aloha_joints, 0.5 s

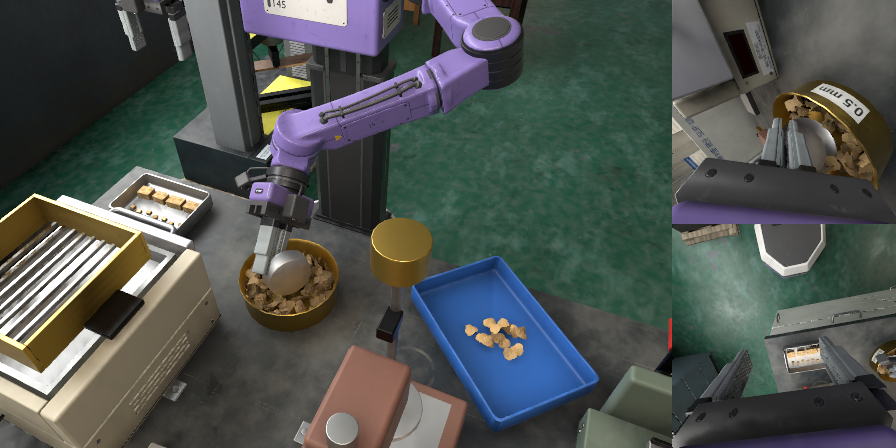R joints 141 39 59 111 97 99 -151, 429 -133 246, 0 0 -100, 0 100 0, 94. L joints 85 44 77 97 8 69 -53, 678 207 64, 80 12 -58, -57 44 -70, 8. Torso joints 738. Camera 1101 538 668, -64 -32 -70, -42 91 -3
[1.483, 0.764, 1.352, 1.685, 0.143, 1.200, -0.921, 0.09, 2.455, 0.673, 1.031, 1.933, 1.688, 1.726, -2.644, 1.00, 0.738]

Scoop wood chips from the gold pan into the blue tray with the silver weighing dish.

[1.433, 0.814, 1.398, 1.757, 0.087, 1.147, -0.803, 0.06, 2.454, 0.675, 1.030, 1.933, 1.687, 1.726, -2.645, 1.00, 0.739]
